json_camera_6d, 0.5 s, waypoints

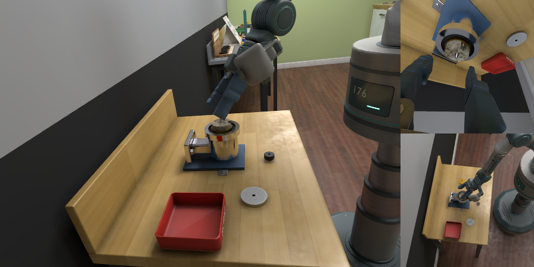R 49 -51 613, -48 86 16, 23 30 -92, 67. Base. Camera 389, -14 -88 -45
{"arm": {"position": [0.049, -0.051, 0.613], "rotation": [0.848, 0.401, 0.346, 0.234, 0.304, -0.924], "gripper": 0.067}, "base": [0.000, 0.000, 0.000]}

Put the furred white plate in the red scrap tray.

{"arm": {"position": [0.050, -0.047, 0.615], "rotation": [0.848, 0.401, 0.346, 0.234, 0.303, -0.924], "gripper": 0.067}, "base": [0.000, 0.000, 0.000]}
